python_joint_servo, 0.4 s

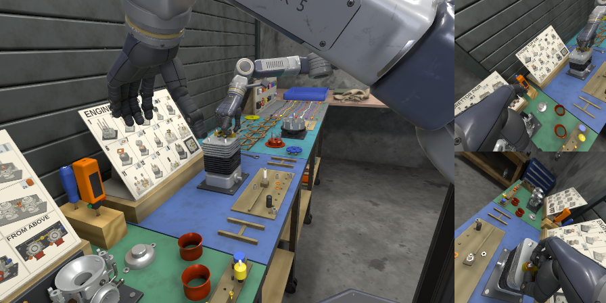R joints 25 71 -81 59 98 -64 -55, 578 -55 176, 0 0 -100, 17 98 0, 12, tips 18 28 107, 18 65 108, 7 44 67, -10 41 59, -22 41 54. L joints 80 75 -55 81 92 -90 -20, 461 438 356, -6 -17 -98, -94 34 0, 96, tips 15 23 117, 21 -117 118, 4 -117 119, -13 -117 115, -28 -115 94. Torso joints 673. Base. Camera 231 735 457, 39 -84 -37, -91 -41 -4
right.servo_j([0.442, 1.242, -1.409, 1.035, 1.717, -1.115, -0.954])
right.gripper.move(0.012)
right.move_thumb(0.018, 0.028, 0.107)
right.move_index(0.018, 0.065, 0.108)
right.move_middle(0.007, 0.044, 0.067)
right.move_ring(-0.010, 0.041, 0.059)
right.move_little(-0.022, 0.041, 0.054)
left.servo_j([1.398, 1.317, -0.965, 1.408, 1.609, -1.576, -0.347])
left.gripper.move(0.096)
left.move_thumb(0.015, 0.023, 0.117)
left.move_index(0.021, -0.117, 0.118)
left.move_middle(0.004, -0.117, 0.119)
left.move_ring(-0.013, -0.117, 0.115)
left.move_little(-0.028, -0.115, 0.094)
torso.move(0.673)
base.move(0.000, 0.000, 0.000)

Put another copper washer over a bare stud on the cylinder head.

right.servo_j([0.460, 1.269, -1.401, 1.086, 1.702, -1.121, -0.872])
right.gripper.move(0.015)
right.move_thumb(0.017, 0.026, 0.106)
right.move_index(0.017, 0.067, 0.108)
right.move_middle(0.007, 0.044, 0.073)
right.move_ring(-0.010, 0.040, 0.065)
right.move_little(-0.021, 0.039, 0.058)
left.servo_j([1.398, 1.317, -0.965, 1.409, 1.609, -1.576, -0.347])
left.move_index(0.022, -0.117, 0.118)
left.move_middle(0.003, -0.117, 0.118)
